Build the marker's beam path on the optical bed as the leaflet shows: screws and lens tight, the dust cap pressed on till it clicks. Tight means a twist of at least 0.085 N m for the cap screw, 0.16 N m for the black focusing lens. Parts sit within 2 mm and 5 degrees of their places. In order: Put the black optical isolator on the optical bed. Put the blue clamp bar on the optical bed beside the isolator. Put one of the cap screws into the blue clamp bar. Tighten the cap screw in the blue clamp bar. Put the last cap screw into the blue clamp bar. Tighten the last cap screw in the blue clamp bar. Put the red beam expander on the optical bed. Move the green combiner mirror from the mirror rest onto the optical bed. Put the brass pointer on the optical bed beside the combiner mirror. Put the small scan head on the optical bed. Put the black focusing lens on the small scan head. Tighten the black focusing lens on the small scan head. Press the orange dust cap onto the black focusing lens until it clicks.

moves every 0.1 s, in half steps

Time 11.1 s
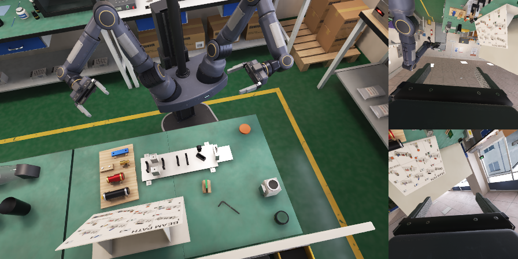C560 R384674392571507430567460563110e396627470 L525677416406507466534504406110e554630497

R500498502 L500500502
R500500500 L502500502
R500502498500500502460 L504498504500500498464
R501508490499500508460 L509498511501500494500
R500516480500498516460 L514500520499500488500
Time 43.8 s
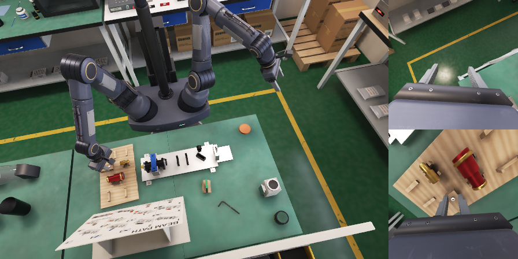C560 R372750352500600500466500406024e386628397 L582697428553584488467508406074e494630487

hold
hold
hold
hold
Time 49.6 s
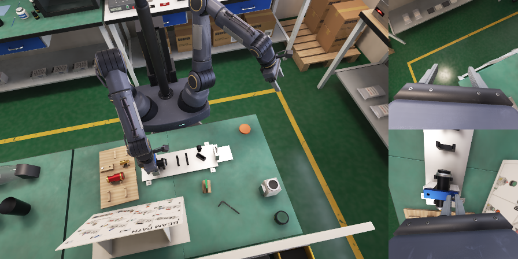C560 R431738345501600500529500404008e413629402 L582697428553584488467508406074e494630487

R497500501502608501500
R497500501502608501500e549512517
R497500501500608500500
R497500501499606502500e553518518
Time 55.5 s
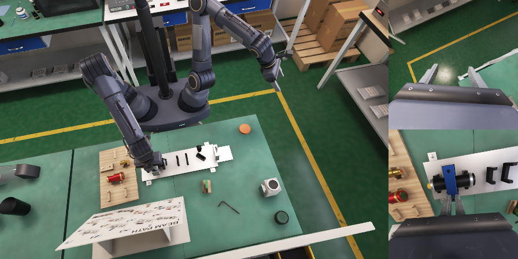C560 R431739344500600500599500512008e402629396 L582697429553584488467508406074e494630487

R497500501500542500500
R497500501500586500500
R497500501500606500500e537498517
R497500501500608500500
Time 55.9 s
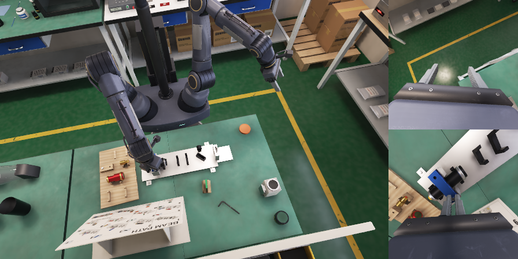C560 R431739344500600500587500451008e406629398 L582697428553584488467508406074e494630487

R497500501500606500500
R497500501500608500500e544504519
R497500501500608500500
R497500501500606500500
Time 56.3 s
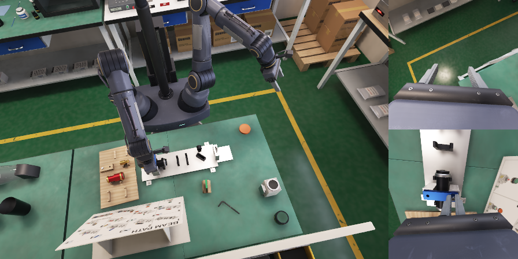C560 R431739345500600500525500403008e415630402 L582697429553584488467508406074e494630487

R497500501500608500500e551510517
R497500501499608502500
R498500499499606502500
R498500499500606500500e550520515
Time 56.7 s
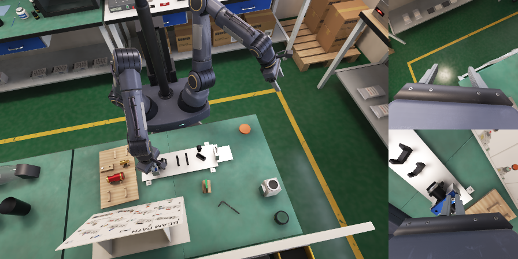C560 R431739345500600500446500416008e425632406 L582697429553584488467508406074e494630487

R498500499500608500500
R498500499500606500500e554526516
R498500499500606500500
R498500499500606500500
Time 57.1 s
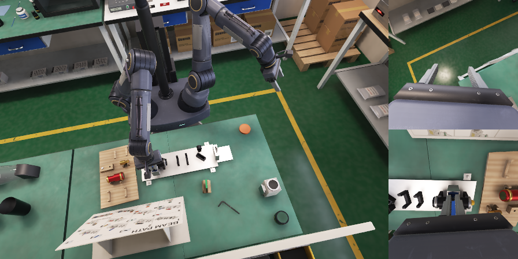C560 R431739345500600500402500481008e437637410 L582697429553584488467508406074e494630487

R498500499500606500500e552532514
R498500499499608502500
R498500499499606502500
R498500499498606499500e545540509
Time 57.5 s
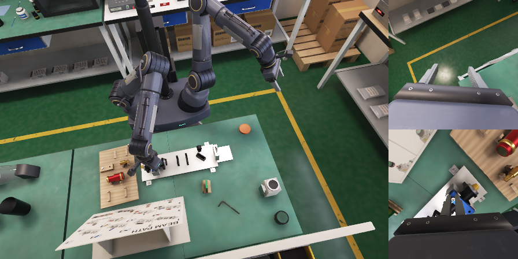C560 R431739345500600500414500550008e447644412 L582697429553584488467508406074e494630487

R498500499498606499500
R496500499500606500500
R496500499500606500500e537542504
R496500499499608502500
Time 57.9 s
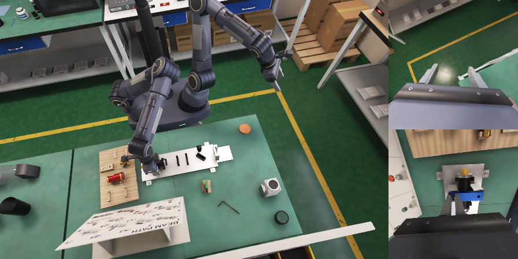C560 R431739345500600500487500599008e456653413 L582697429553584488467508406074e494630487

R497500501499604502500e533544503
R497500501498608499510
R497500501498608499508e527542501
R497502501500600500500
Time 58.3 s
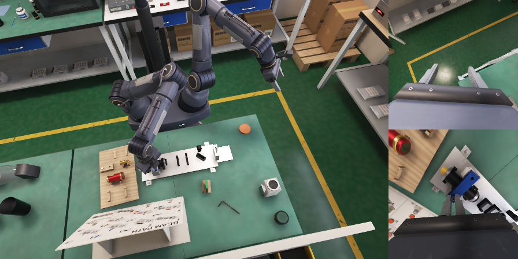C560 R431739344500600500562500578008e462662414 L582697428553584488467508406074e494630487

R497500501500560500500
R497500501500522500500
hold
hold
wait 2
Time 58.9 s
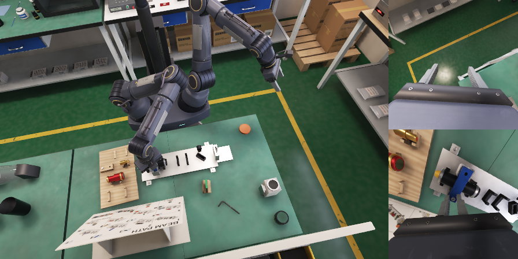C560 R431739344500600500576500565016e464665414 L582697429553584488467508406074e494630487

R497500501500454500500e494488500
R497500501500410500500
R496500501500394500500e477462500
R496500501500394500500
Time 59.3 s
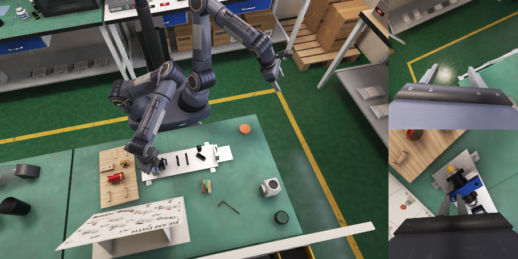C560 R431739344500600500522500598016e460660414 L582697429553584488467508406074e494630487

R497500501500392500500e471462498
R497500501500392500500
R497500501500394500500
R498500499500392500500e466462495
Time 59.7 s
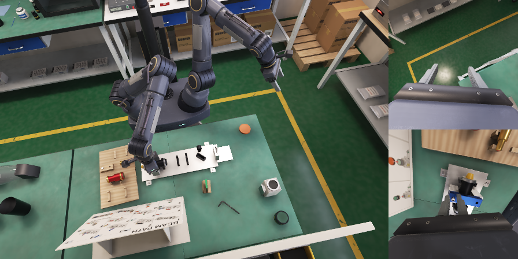C560 R431739345500600500453500588016e453650413 L582697429553584488467508406074e494630487

R500500500500392500500
R499500502500394500500
R497500501500392500500e458464492
R497500501500394500500
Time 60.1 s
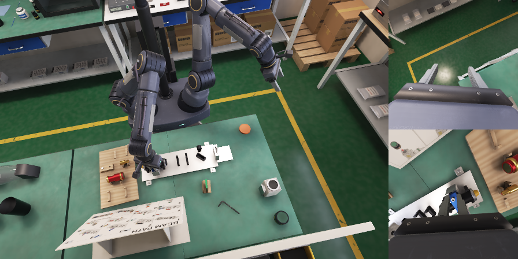C560 R431739344500600500401500516016e444642411 L582697429553584488467508406074e494630487

R497500501500396500500
R497500501500392500500e453472488
R497500501500394500500
R497498501500392500500
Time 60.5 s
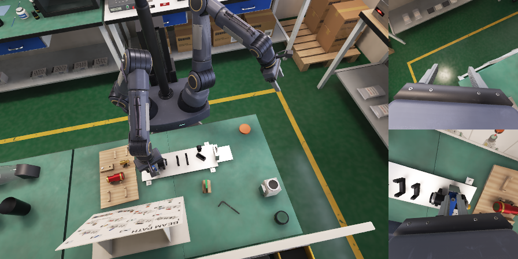C560 R431739345500600500420500439016e433636409 L582697429553584488467508406074e494630487

R497498501500394500500e453478484
R498500499500392500500
R499500502500390500500
R499498502500394500500e455488484
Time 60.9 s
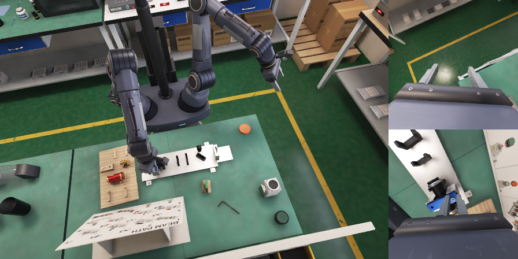C560 R431739345500600500491500400016e422631405 L582697428553584488467508406074e494630487

R497498501500392500500
R498498499500394500500
R497498501500394500500e459494484
R497500501500394500500
